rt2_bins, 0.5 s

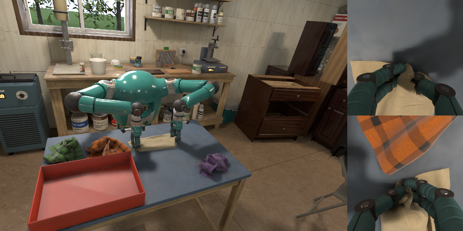R 470 -127 16, -1 -1 -100, -100 -1 1, 0, tips 0 -6 142, 12 6 144, -12 10 145. L 466 121 15, -1 0 -100, 100 0 -1, 0, tips 0 5 142, 12 -7 144, -12 -9 145. Base. Camera 1330 -352 689, -79 40 -46, 40 91 11

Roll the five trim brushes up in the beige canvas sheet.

0 128 128 135 128 128 128 255 128 128 128 128 128 128 128 128 128 128 127 135 128 128 128 255 128 127 128 128 128 128 128 128 128 128 128 128
